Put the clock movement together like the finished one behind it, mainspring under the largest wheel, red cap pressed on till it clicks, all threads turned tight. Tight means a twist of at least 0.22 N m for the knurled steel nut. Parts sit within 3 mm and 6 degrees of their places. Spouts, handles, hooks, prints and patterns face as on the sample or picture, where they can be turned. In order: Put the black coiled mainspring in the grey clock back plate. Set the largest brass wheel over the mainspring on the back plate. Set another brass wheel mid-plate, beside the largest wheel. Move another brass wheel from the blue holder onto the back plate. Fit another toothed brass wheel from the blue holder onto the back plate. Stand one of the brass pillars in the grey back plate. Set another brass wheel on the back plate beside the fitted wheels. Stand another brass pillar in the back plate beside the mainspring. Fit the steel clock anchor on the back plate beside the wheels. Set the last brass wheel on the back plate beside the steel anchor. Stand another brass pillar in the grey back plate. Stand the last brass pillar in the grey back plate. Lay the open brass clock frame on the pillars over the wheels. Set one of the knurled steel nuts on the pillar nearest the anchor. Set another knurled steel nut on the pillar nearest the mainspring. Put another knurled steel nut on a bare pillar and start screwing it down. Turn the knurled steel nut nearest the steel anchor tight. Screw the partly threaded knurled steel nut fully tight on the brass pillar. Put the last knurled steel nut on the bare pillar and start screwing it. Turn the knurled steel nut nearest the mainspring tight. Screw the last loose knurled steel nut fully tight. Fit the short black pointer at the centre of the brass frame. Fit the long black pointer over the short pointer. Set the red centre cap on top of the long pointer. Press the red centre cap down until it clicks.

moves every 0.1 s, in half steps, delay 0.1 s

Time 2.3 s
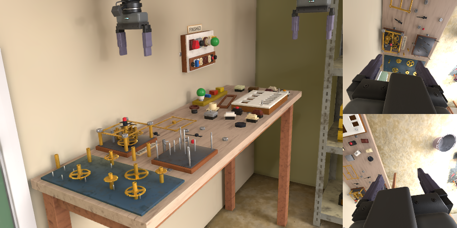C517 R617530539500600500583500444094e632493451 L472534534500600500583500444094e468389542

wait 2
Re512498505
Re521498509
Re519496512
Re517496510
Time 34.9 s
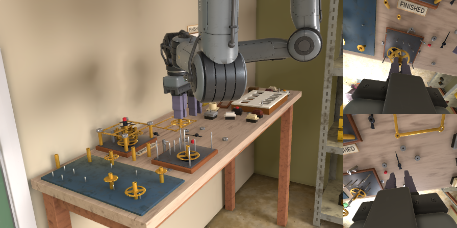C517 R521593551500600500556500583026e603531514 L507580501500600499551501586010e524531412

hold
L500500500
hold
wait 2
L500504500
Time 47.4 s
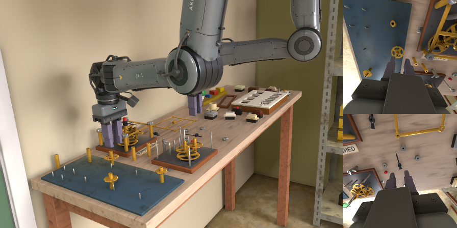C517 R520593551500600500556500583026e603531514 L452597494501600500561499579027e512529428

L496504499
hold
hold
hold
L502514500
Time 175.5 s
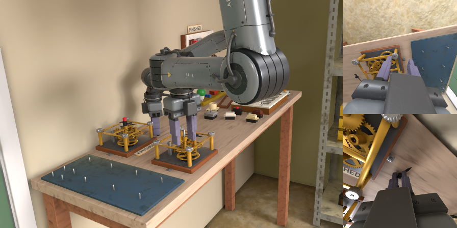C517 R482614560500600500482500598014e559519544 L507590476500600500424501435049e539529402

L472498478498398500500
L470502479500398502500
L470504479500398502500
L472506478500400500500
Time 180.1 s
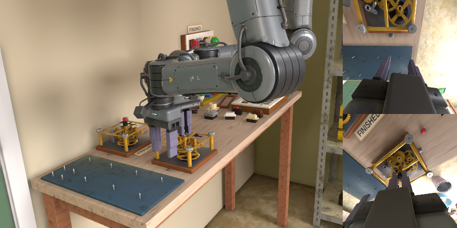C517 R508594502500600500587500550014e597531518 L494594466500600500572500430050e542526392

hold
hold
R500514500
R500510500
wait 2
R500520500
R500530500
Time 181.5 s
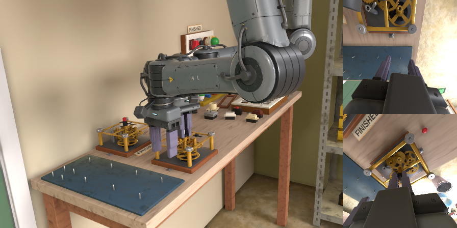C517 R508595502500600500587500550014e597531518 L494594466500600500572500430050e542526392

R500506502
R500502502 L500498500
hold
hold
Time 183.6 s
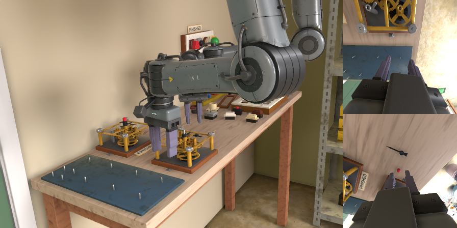C517 R519599541500600499600500505030e604531514 L494593466500600500572500430050e542526393

R512550550500516500500
R507540529500510500500
R501526512e497500513
R501512504e503500512
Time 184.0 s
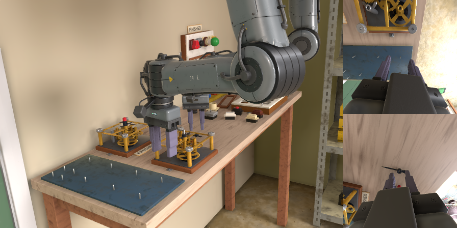C517 R521608550500600499600500494030e601531514 L494593466500600500572500430050e542526392

hold
hold
hold
hold
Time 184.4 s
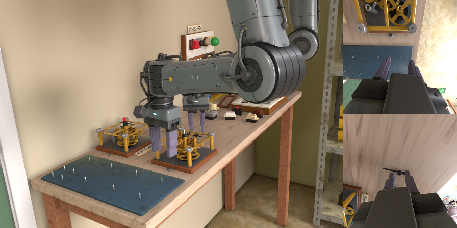C517 R521609550500600500600500494030e601531516 L494593466500600500572500430050e542526392

hold
R498514500
R498526500
R498522500
R500512498500502500470
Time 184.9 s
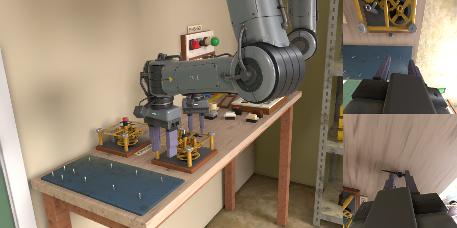C517 R521613550500600500600500494030e600531516 L494593466500600500572500430050e542526392

R500506498
R500504500
hold
hold
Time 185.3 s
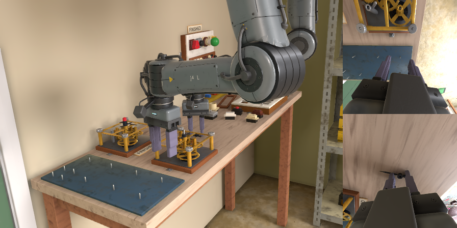C517 R521614550500600500600500493020e600531516 L494593466500600500572500430050e542526392

hold
hold
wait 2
R500476498500494500500
R498450492500486500500
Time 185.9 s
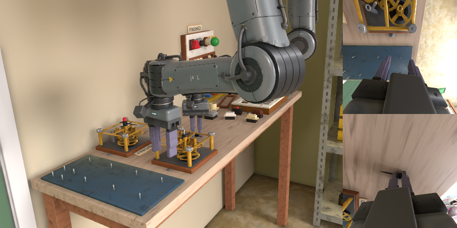C517 R521614550500600500600500493014e600531516 L494593466500600500572500430050e542526392

R494434477500460500500
R490428461500430500500
R488436451500412500500
R487450448500406500500
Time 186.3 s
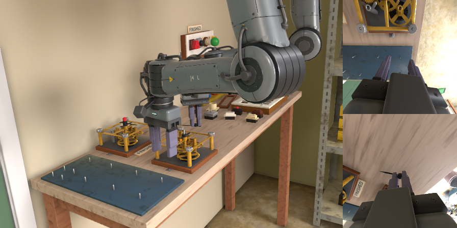C517 R519599544500600500595500531014e604531515 L494593466500600500572500430050e542526393

R486462444500402500500
R485470446500402498500
R485476446500402498500
R485480446498402500500
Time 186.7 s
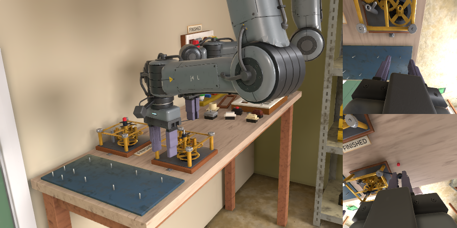C517 R517592533500600501556499583014e603531514 L494593466500600500572500430050e542526393

R487484446498402500500
R489486445500402500500
R487488446500402500500
R487490446500402498500
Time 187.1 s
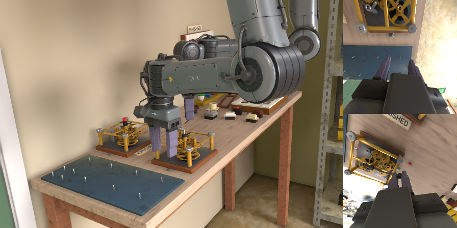C517 R514588521500600500484500599014e600531512 L494593466500600500572500430050e542526392

R484494444500404498500e464498478
R485496446500406500500e465498482
R489498453500414500500
R492502461500428500500
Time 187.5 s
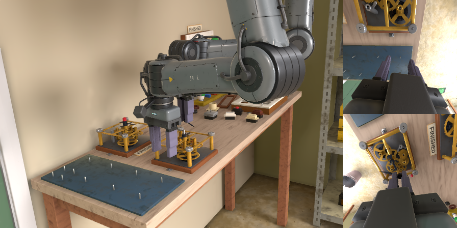C517 R510586509500600500421500562014e593531508 L494593466500600500572500430050e542526392

R492508469500442500500
R494510475498456500500e490500511
R497506486498476499500e498502507
Re500500502
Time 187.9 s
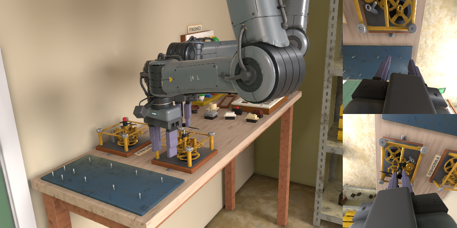C517 R509587502500600500402500520014e589530509 L494593466500600500572500430050e542526392

R500502500500500500500
hold
hold
hold
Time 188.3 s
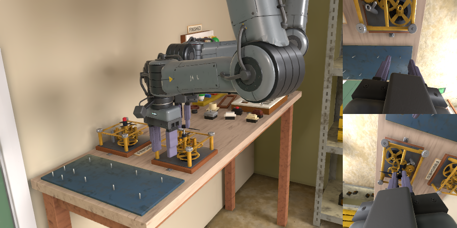C517 R508588502500600500401500517014e589530509 L494593466500600500572500430050e542526392

hold
R500502500
R500508502
R500512502
R500514500
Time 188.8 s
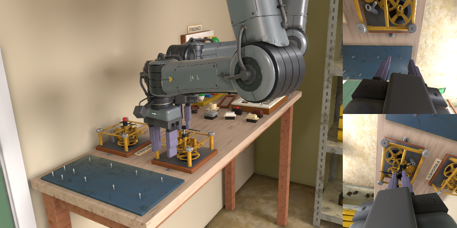C517 R509589502500600500401500517014e589531511 L494593466500600500572500430050e542526392

R498514500
R500516500
R502524500
R502530500
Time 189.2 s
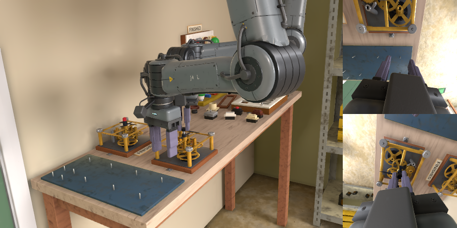C517 R508590502500600500401500517014e588530514 L494593467500600500572500430050e542526392

R502534500
R502532500
R502528500
R502526500
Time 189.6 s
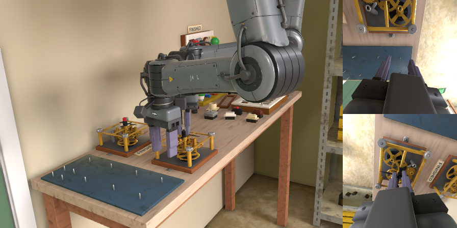C517 R508593502500600500401500517014e588531517 L494594467500600500572500430050e542526392

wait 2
R502518500
R502510500
R502504500
R502500500
hold
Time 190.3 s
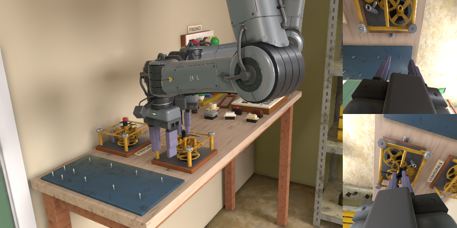C517 R508593502500600500401500517014e588531517 L494593466500600500572500430050e542526392

hold
hold
R502500500500500500510
R502500500500500500509
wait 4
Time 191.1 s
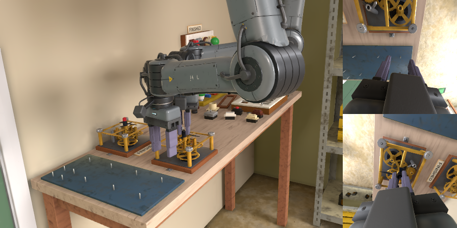C517 R508593502500600500401500517014e588531517 L494593466500600500572500430050e542526392

hold
hold
R500500500
hold
R500490502500502500500
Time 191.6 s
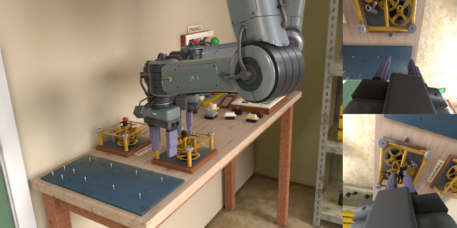C517 R508593502500600500401500517023e588531517 L494593466500600500572500430050e542526392

R501470506500504500500
R506464523500518500507
R512476549500540500500
R519494576502558500500
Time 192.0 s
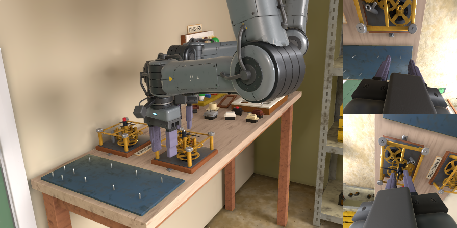C517 R509588504500600500403500523023e590530510 L494593466500600500572500430050e542526392

R522514591502570500500
R523536593500572500500
R522552587500568500500
R517562570500556500500
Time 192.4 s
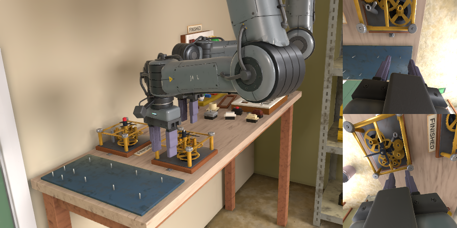C517 R514592525500600500430500571030e598531517 L494593466500600500572500430050e542526392

R511566547500538500500
R506560525500520500500
R503546512
R500530502
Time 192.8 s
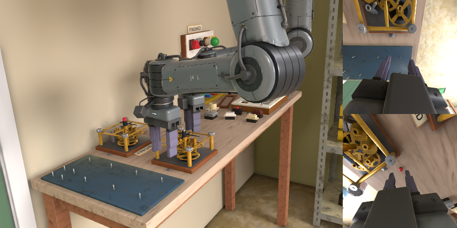C517 R516604533500600500450501586030e600530526 L494593466500600500572500430050e542526392

R500512500
hold
hold
hold
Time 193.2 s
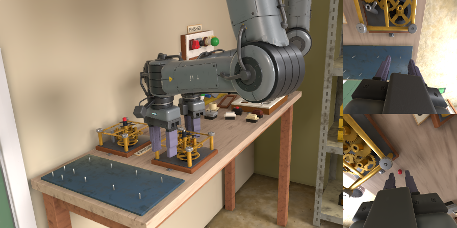C517 R517608534500600500450500586030e600530529 L494593466500600500572500430050e542526392

hold
R500514498
R500526498
R500526500
R498518500500500502470
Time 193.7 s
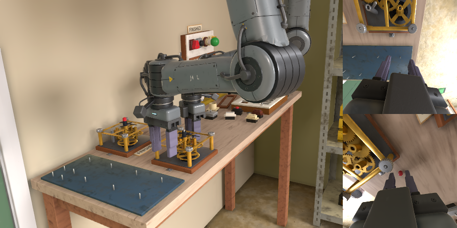C517 R517612534500600500450500586030e599530532 L494593466500600500572500430050e542526392

R500510500
hold
R500502500
hold
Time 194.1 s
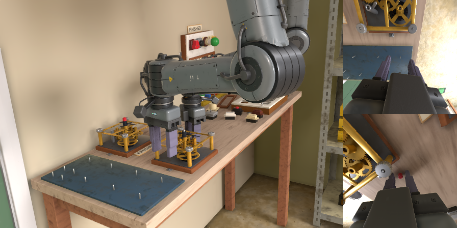C517 R517614534500600500450500586017e599530533 L494593466500600500572500430050e542526392

hold
hold
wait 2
R500478498
R499452494
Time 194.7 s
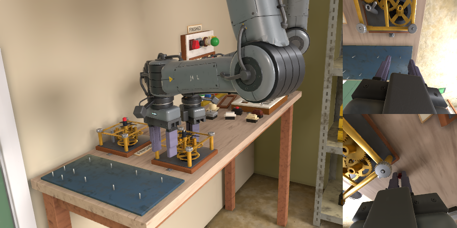C517 R516614534500600500450500586012e599530533 L494593466500600500572500430050e542526392

R495430481
R492420467
R488422450
R484430434
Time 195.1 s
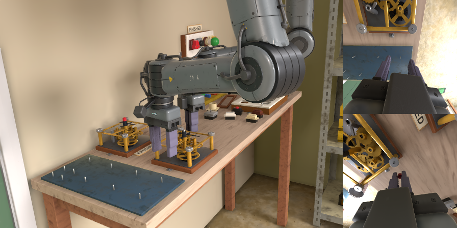C517 R515600530499600500450500586012e600531523 L494593466500600500572500430050e542526392

R481444422
R479458416
R480476420e476502479
R483490430e477502489
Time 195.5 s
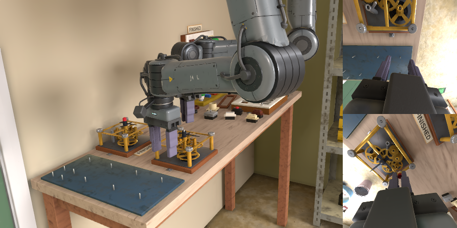C517 R511587511499600500450500586012e596531511 L494593466500600500572500430050e542526392

R488502450e484500502
R492510469e490500509
R497510486e496500507
Re499500502
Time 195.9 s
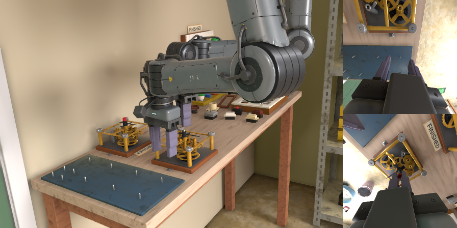C517 R509587502500600500450500586012e594531512 L494593466500600500572500430050e542526392

hold
hold
hold
R500504502
R499508502
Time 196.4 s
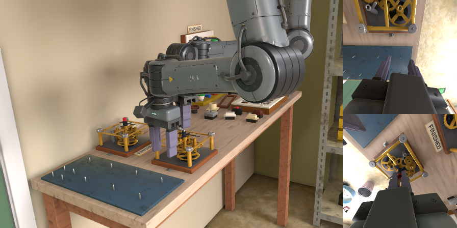C517 R509588502500600500450500586012e594531512 L494593466500600500572500430050e542526392

R499510502
R500510500
R500512500
R500512500
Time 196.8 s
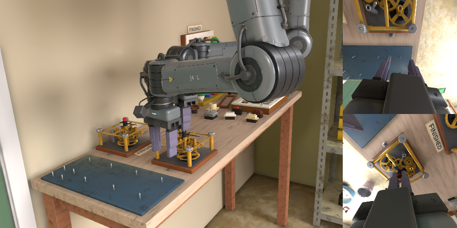C517 R508590502500600500450500586012e593531514 L494593466500600500572500430050e542526392

R500512500
R500514500
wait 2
R500510500
R500506500
R500502500
R500498500
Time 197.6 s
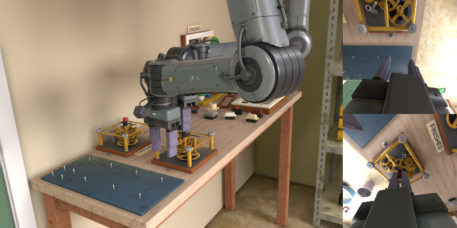C517 R508590502500600500450500586012e593531514 L494593466500600500572500430050e542526392

hold
R500498500
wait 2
R500502500
R500504500
hold
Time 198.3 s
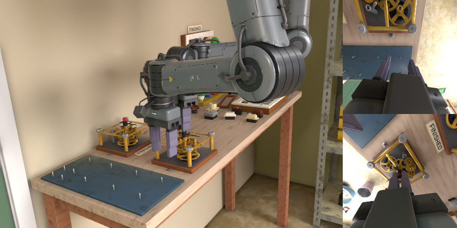C517 R508590502500600500450500586012e593531515 L494593466500600500572500430050e542526392

hold
R500502500500500500510
R500502500500500500509
hold
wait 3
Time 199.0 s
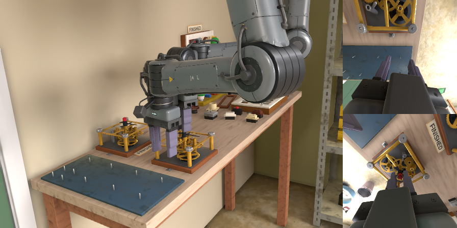C517 R508590502500600500450500586021e593531515 L494593466500600500572500430050e542526392

R500492502
R500476502
R500476500500500500479
R500490498
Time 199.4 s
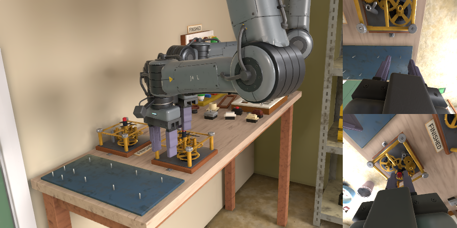C517 R508587502499600500450500586014e594531512 L494593466500600500572500430050e542526393

R500506500
R500516500
R500520500
R500522502
